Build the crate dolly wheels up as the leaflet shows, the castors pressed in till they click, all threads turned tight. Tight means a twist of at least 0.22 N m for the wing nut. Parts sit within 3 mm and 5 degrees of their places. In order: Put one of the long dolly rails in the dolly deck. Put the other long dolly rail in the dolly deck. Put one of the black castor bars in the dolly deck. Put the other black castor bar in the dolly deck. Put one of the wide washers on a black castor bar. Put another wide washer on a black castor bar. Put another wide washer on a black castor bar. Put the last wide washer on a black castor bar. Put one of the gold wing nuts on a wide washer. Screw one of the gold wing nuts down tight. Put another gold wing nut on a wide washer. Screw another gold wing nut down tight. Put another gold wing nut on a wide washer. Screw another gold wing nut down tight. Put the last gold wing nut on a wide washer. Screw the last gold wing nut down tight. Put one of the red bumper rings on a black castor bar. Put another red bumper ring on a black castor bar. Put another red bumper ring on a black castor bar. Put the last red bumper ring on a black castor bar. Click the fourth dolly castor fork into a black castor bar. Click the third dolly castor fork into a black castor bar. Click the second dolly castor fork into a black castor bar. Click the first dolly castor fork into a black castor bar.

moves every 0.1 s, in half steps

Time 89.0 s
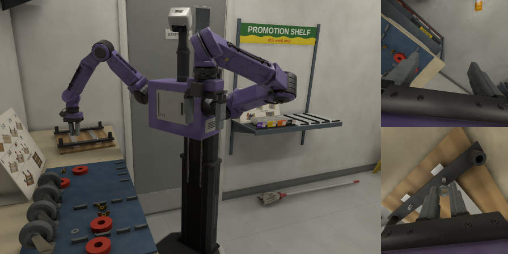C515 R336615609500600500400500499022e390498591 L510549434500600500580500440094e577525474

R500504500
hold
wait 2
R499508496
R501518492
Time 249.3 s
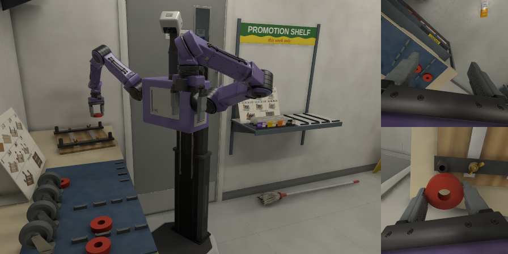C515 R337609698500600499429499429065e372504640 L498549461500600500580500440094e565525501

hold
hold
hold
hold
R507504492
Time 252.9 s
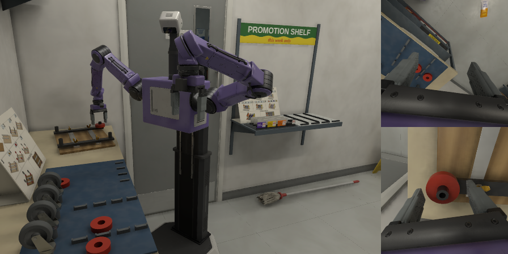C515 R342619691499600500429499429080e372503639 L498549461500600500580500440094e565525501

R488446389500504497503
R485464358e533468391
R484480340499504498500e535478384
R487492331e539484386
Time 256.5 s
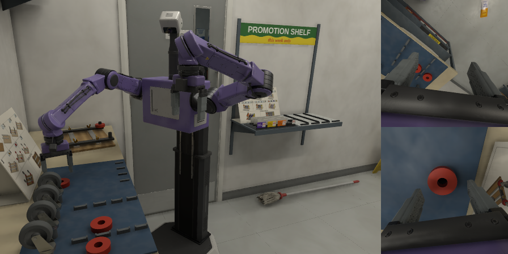C515 R367620496500600500418500443083e400530565 L498549461500600500580500440094e565525501

hold
R501512502
R504524502
R507540502
R507550502
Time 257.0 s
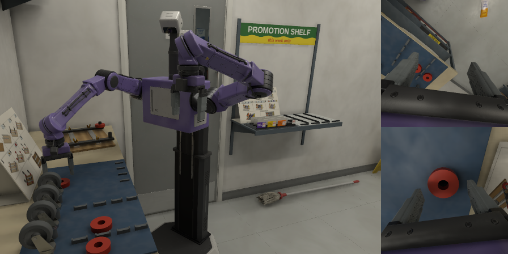C515 R367624497500600500418500443083e400531565 L498549461500600500580500440094e565525501

R504550502
R501548502
R500536500
R500528500
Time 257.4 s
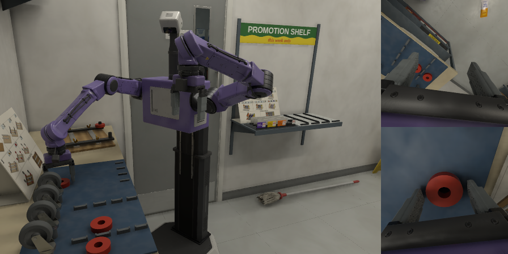C515 R368631497500600500418500443083e400536563 L498549461500600500580500440094e565525501

R500516500500500500500
hold
hold
R500500500500500500460
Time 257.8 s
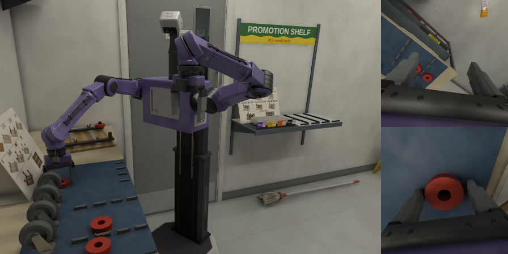C515 R368633497500600500418500443083e400538563 L498549460500600500580500440094e565525501

R500500500500500500460
R500500500500500500460
R500500500500500500490
R500500500500500500490
R500500500500500500490
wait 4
R500484500
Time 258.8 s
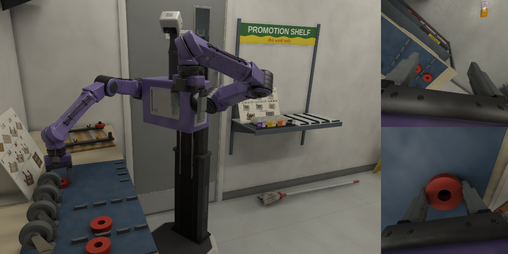C515 R368633497500600500418500443062e400538563 L498549461500600500580500440094e565525501

R500466503500502500500
R494444512500504500500
R489430524500506500500
R476422547500508500500
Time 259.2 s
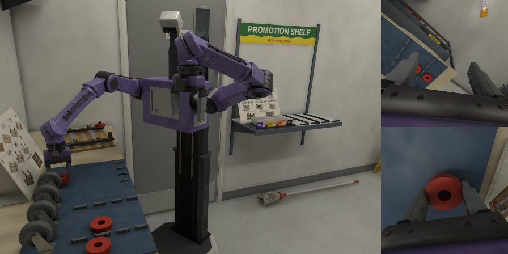C515 R367626498500600500417500444062e400532564 L498549460500600500580500440094e565525501

R467422570500510500500
R455430598502512499500
R445438619502514499500
R437448636502518499500
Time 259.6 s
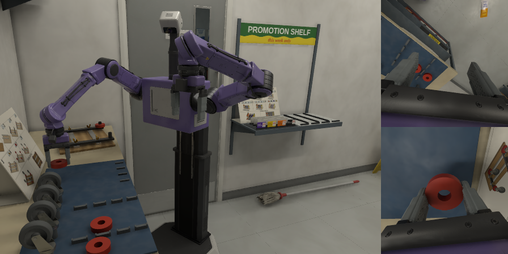C515 R361614511500600500414500449062e400516572 L498549460500600500580500440094e565525501

R433456646502520499500
R431466653502522499500
R428474656503522500500
R426480657503524500500
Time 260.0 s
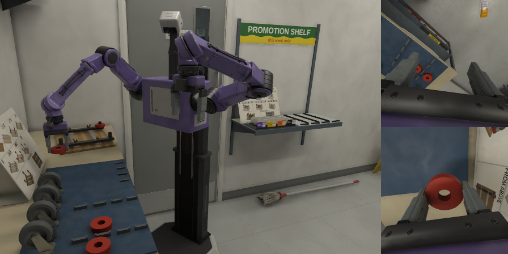C515 R350608534500600499409500459062e397504583 L498549461500600500580500440094e565525501

R426484657503524500500
R428488659502524499500
R428492659502526499500
R429494657500526500500
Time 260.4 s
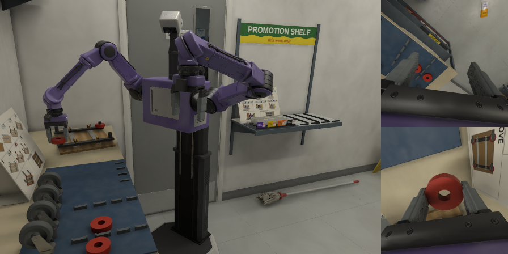C515 R338606558500600500404500472062e392498594 L498549460500600500580500440094e565525501

R428496656500526500500
R428498656501526502500
R428500659503526500500e458496570
R426500657503526500500e457502571
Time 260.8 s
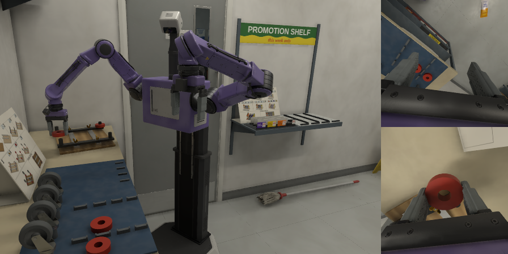C515 R327605583500600500401500486062e386496605 L498549461500600500580500440094e565525501

R428500656502526499500
R428500656500526500500
R428500656501526502500
R429500657501524502500
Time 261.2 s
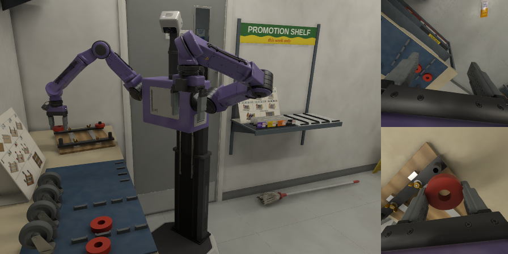C515 R315605608500600499400500500062e379497617 L498549461500600500580500440094e565525501

R429500657503524500500
R428500656501522502500
R426502657501522502500
R426502657501520502500
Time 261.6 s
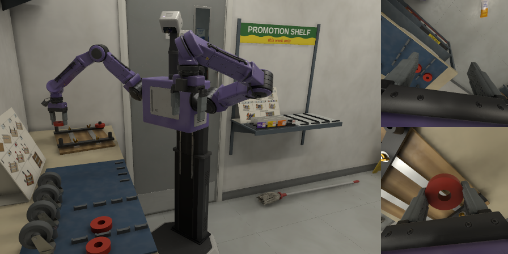C515 R304606632500600500401500513062e372502628 L498549461500600500580500440094e565525501

R428504656501518502500e455562578
R432504645501516502500e459566577
R439504631501514502500
R450504607501510502500
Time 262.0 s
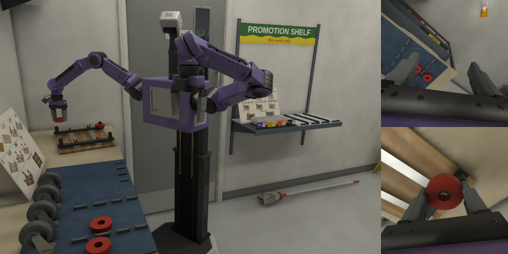C515 R293606655500600500402500522062e365513640 L498549461500600500580500440094e565525501

R463506584503508500500
R476512550
R487518526
R495516509
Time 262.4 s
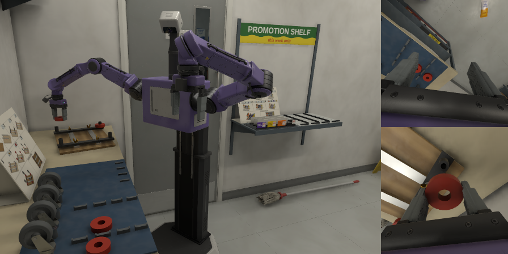C515 R288608666501600501403500525062e362520645 L498549461500600500580500440094e565525501

hold
R500504500
hold
hold
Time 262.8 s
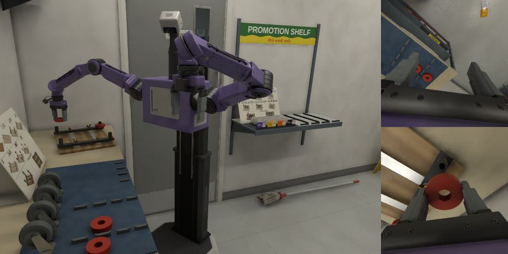C515 R288610667500600501403500525062e362521645 L498549461500600500580500440094e565525501

hold
R496502488
R491506476
R485514459
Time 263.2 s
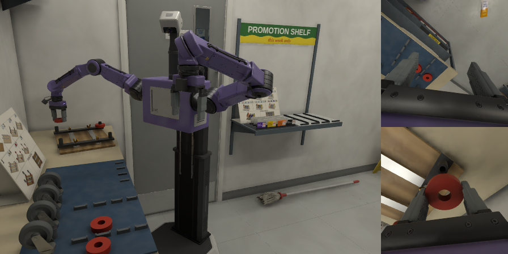C515 R287610665500600501403500525062e361521645 L498549461500600500580500440094e565525501

R483520450
R485526456498500501500
R489528468
R495526484
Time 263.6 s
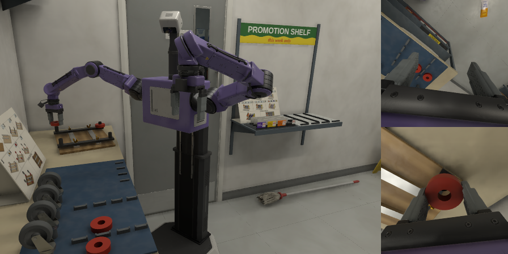C515 R285614658500600501403500525062e359524642 L498549460500600500580500440094e565525501

R498522494
R499518498
R499516498
hold
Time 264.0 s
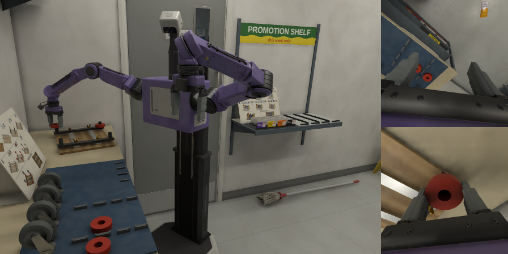C515 R284617657500600500403500525062e359526641 L498549461500600500580500440094e565525501

R500506500
hold
hold
hold
R500512500
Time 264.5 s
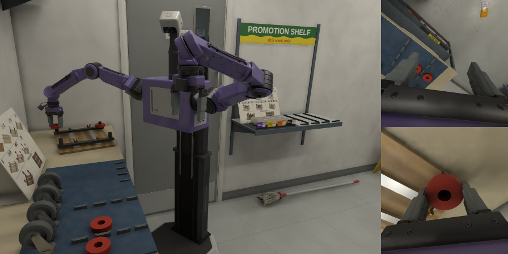C515 R284618657500600500403500525062e358527641 L498549461500600500580500440094e565525501

R500526500
R500536500
R500538500
R500530500
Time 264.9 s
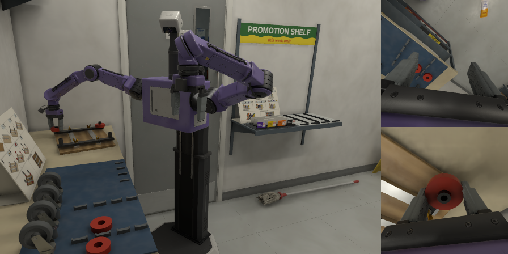C515 R284623657500600500403500525062e358529642 L498549461500600500580500440094e565525501

R500520500
hold
R500504500500500500518
hold
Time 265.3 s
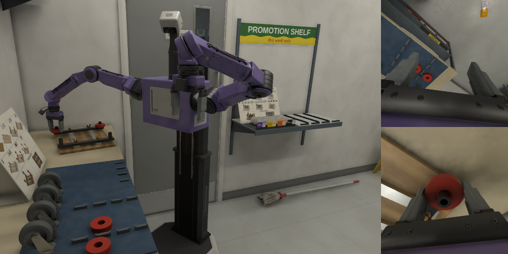C515 R284625657500600500403500525067e357531642 L498549461500600500580500440094e565525501

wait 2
R500498500
R500484500
R503468497
R510448487
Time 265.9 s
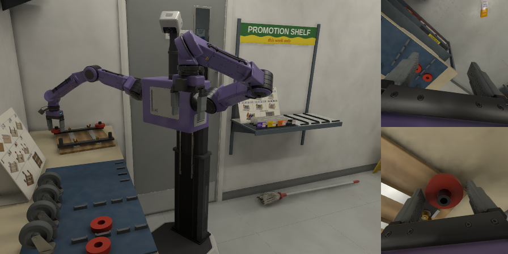C515 R284623657500600500403500525080e357530641 L498549461500600500580500440094e565525501

R520436471500498500500
R538432441500494500500
R555438415500492500503
R570450389502490499500
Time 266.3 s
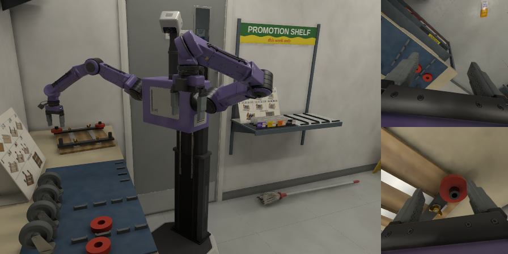C515 R288615652499600500403500524081e362518637 L498549461500600500580500440094e565525501

R580464373500488497500e553412439
R587476366500486497500
R590484360499484498500
R592490359499482498500
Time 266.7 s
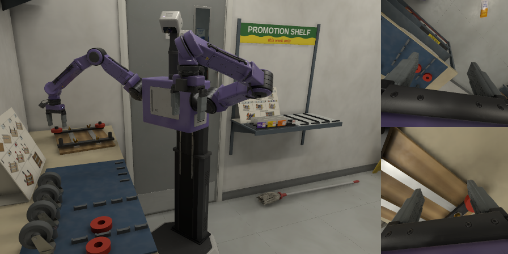C515 R300609632500600500402499517083e370505627 L498549460500600500580500440094e565525501

R591494357499482498500
R592498356499482498500
R592502356499484498500
R592504356499484498500e550476434
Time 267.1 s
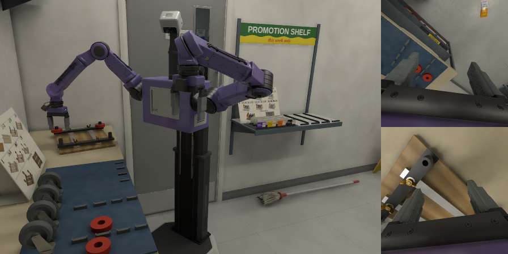C515 R316608607499600500400499507083e379498616 L498549461500600500580500440094e565525501

R592508359502484499500e548484435
R590512360502484499500e545490435
R587516366500486500500e542498435
R577522379499488498500
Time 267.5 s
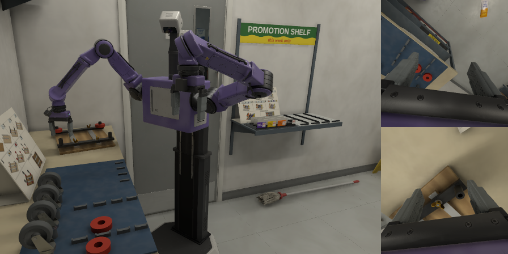C515 R330609585499600501400499498083e387496605 L498549461500600500580500440094e565525501

R566526398
R548528425499494498500
R531528452
R516520475
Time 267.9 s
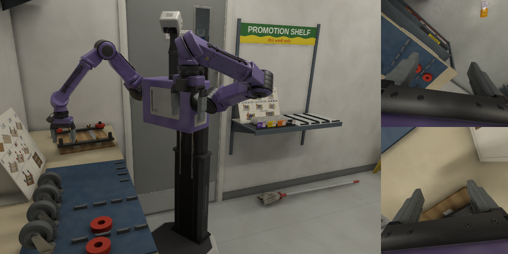C515 R338613572500600501400500495083e390497597 L498549460500600500580500440094e565525501

R507512489
hold
hold
hold
B500500502
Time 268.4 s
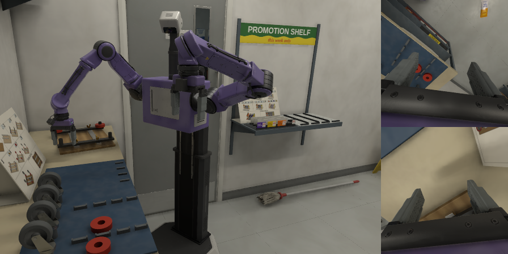C515 R339615570500600500400500494083e390498596 L498549461500600500580500440094e565525501

B500500509
B500500519
B500500530
R503498497 L504500499 B500500539
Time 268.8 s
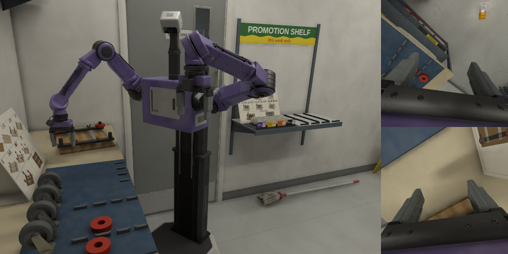C515 R341615565500600500400500491083e391498592 L503549461500600500582500443094e569525505

B500500548
B500500557
R502500499 L503500500 B500500564
R502500499500498500500 B500500570
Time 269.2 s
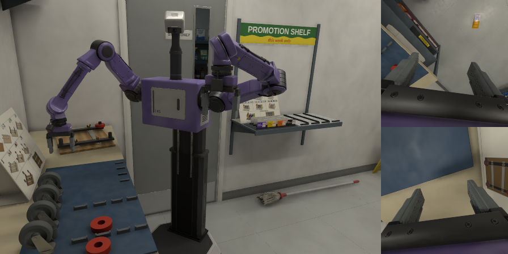C515 R350615541500600500403500474083e394498577 L528549466500600500591500458094e585525520

L504500502 B500500575
B500500580
B500500583
R500500500 B500500585
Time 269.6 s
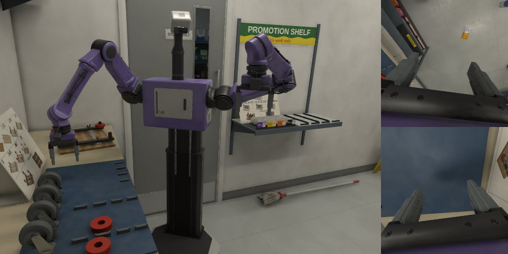C515 R369615512500600500412500452083e403498557 L559549480500600500598500479094e602525544

B500500585
B500500584
B500500581
B500500578
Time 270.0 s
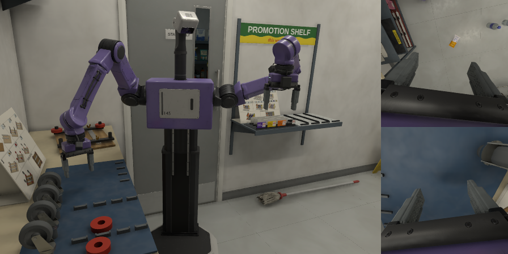C515 R395615486500600500426500432083e418498538 L587549501500600500600500503094e613525574

B500500574
B500500568
B500500561
B500500553
